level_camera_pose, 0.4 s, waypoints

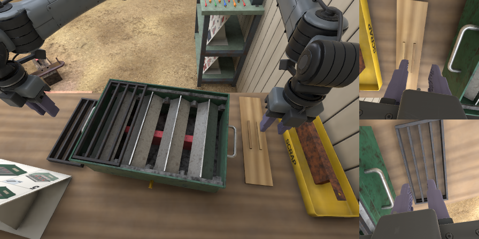R -384 427 291, 1 100 0, -98 1 17, 26. L 238 417 227, 0 100 -1, -98 0 18, 34. Base. Camera 640, -1 86 51, 100 1 0
R404607323501600500402501517026 L559604307500600499402500518034 B500500500

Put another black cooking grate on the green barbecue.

R401643325500600500402500517026 L560604307500600499402500518034
